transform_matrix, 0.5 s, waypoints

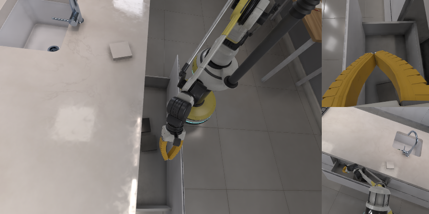R 387 664 363, 1 56 -83, 99 13 10, 0. Camera 535 779 1127, -13 -43 -90, -99 -1 15
matrix: -0.170 0.985 0.011 0.387 0.815 0.134 0.564 0.664 0.554 0.105 -0.826 0.363; gripper: 0.000

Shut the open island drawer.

matrix: -0.230 0.935 0.268 0.273 0.883 0.085 0.462 0.647 0.409 0.343 -0.845 0.367
